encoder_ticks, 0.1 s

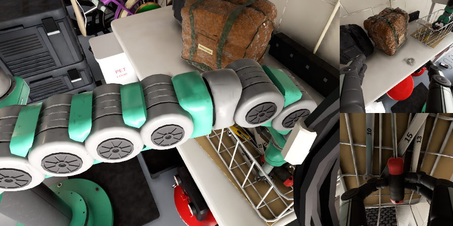R joints 10 27 -4 1 1 28 -22, 888 -261 790, 16 -1 -99, 92 36 14, 27, tips 0 -22 128, 12 21 129, -12 22 130. L joints 37 -1 25 35 -4 4 18, 538 328 1070, 78 -26 -57, -40 -91 -13, 126, tips 0 75 145, 12 -74 147, -12 -74 147. Camera 571 -488 1385, 10 64 -76, 97 -22 -5
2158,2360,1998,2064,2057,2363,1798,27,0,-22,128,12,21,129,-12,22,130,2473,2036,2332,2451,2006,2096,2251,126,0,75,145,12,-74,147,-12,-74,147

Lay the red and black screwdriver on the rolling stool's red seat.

2158,2361,1998,2061,2056,2365,1799,11,0,-12,125,12,13,127,-12,13,127,2473,2036,2332,2451,2006,2096,2251,126,0,75,145,12,-74,147,-12,-74,147
